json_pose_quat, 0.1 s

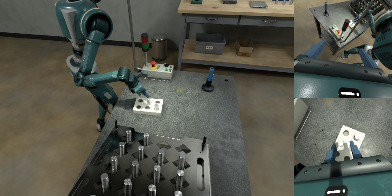R 129 -553 118, 54 -10 -84, -18 -98 0, 42. L 440 71 488, -20 -77 -61, -98 16 12, 110. Base. Camera -307 -1220 827, 40 61 -68, 81 -59 -5
{"right": {"position": [0.129, -0.553, 0.118], "rotation": [0.028, 0.954, -0.087, 0.286], "gripper": 0.042}, "left": {"position": [0.440, 0.071, 0.488], "rotation": [0.368, 0.602, -0.665, 0.243], "gripper": 0.110}, "base": [0.000, 0.000, 0.000]}

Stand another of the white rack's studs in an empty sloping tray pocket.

{"right": {"position": [0.138, -0.539, 0.108], "rotation": [0.023, 0.954, -0.079, 0.289]}}
